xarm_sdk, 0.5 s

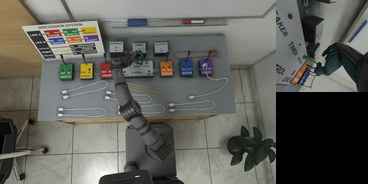R 601 64 112, -14 -84 -53, 99 -16 -1, 15, tips 14 20 90, 14 58 92, 5 37 62. Base. Camera 113 136 1280, 23 -2 -97, -4 -100 2
arm.set_servo_cartesian([601.4, 63.7, 112.2, -179.2, 57.9, 81.3])
arm.set_gripper_position(157)
arm.move_thumb(14.1, 20.0, 90.3)
arm.move_index(14.2, 58.5, 91.7)
arm.move_middle(5.2, 36.6, 62.1)
base.move(0.0, 0.0, 0.0)

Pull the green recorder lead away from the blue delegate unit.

arm.set_servo_cartesian([585.5, -2.4, 218.6, -171.8, 41.6, 88.8])
arm.set_gripper_position(158)
arm.move_thumb(14.1, 19.6, 90.6)
arm.move_index(13.9, 58.2, 91.0)
arm.move_middle(5.2, 36.8, 61.9)
base.move(0.0, 0.2, 0.0)
